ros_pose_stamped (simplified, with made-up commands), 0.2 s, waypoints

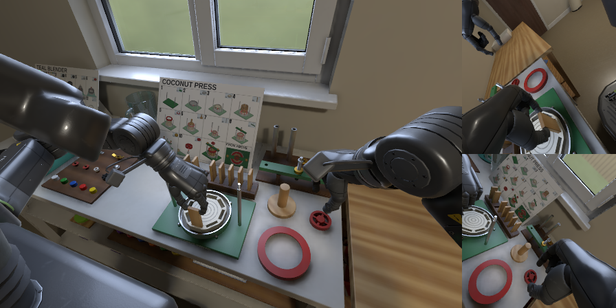R 415 -285 958, 0 0 -100, 90 43 0, 21, tips 15 22 124, 15 72 125, 6 43 74, -10 40 66, -21 39 60. L 372 -9 853, 0 -1 -100, -2 100 -1, 18, tips 15 -23 125, 15 -69 125, 6 -45 62, -10 -42 56, -22 -42 51. Base. Camera 112 -221 1288, 71 29 -64, 35 -94 -4
right_pose: {position: {x: 0.4155, y: -0.2853, z: 0.9580}, orientation: {x: -0.532, y: -0.847, z: -0.002, w: 0.001}}
right_gripper: {position: 0.0209}
right_thumb: {thumb_x: 0.0152, thumb_y: 0.0218, thumb_z: 0.1245}
right_index: {index_x: 0.0150, index_y: 0.0719, index_z: 0.1255}
right_middle: {middle_x: 0.0061, middle_y: 0.0435, middle_z: 0.0741}
right_ring: {ring_x: -0.0099, ring_y: 0.0400, ring_z: 0.0663}
right_little: {little_x: -0.0215, little_y: 0.0392, little_z: 0.0597}
left_pose: {position: {x: 0.3719, y: -0.0086, z: 0.8528}, orientation: {x: -0.008, y: 1.000, z: -0.007, w: 0.001}}
left_gripper: {position: 0.0184}
left_thumb: {thumb_x: 0.0147, thumb_y: -0.0233, thumb_z: 0.1245}
left_index: {index_x: 0.0153, index_y: -0.0688, index_z: 0.1255}
left_middle: {middle_x: 0.0063, middle_y: -0.0446, middle_z: 0.0625}
left_ring: {ring_x: -0.0105, ring_y: -0.0424, ring_z: 0.0558}
left_little: {little_x: -0.0220, little_y: -0.0416, little_z: 0.0506}
base: {forward: 0.0000, left: 0.0000, turn_left: 0.000}

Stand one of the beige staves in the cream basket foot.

right_pose: {position: {x: 0.4154, y: -0.2852, z: 0.9581}, orientation: {x: -0.531, y: -0.847, z: -0.001, w: 0.001}}
right_gripper: {position: 0.0215}
right_thumb: {thumb_x: 0.0153, thumb_y: 0.0210, thumb_z: 0.1249}
right_index: {index_x: 0.0149, index_y: 0.0718, index_z: 0.1259}
right_middle: {middle_x: 0.0060, middle_y: 0.0440, middle_z: 0.0742}
right_ring: {ring_x: -0.0099, ring_y: 0.0401, ring_z: 0.0654}
right_little: {little_x: -0.0211, little_y: 0.0392, little_z: 0.0590}
left_pose: {position: {x: 0.3768, y: -0.0086, z: 0.8728}, orientation: {x: -0.017, y: 1.000, z: -0.006, w: 0.000}}
left_gripper: {position: 0.0210}
left_thumb: {thumb_x: 0.0147, thumb_y: -0.0213, thumb_z: 0.1245}
left_index: {index_x: 0.0153, index_y: -0.0703, index_z: 0.1255}
left_middle: {middle_x: 0.0063, middle_y: -0.0447, middle_z: 0.0624}
left_ring: {ring_x: -0.0107, ring_y: -0.0426, ring_z: 0.0555}
left_little: {little_x: -0.0216, little_y: -0.0416, little_z: 0.0506}
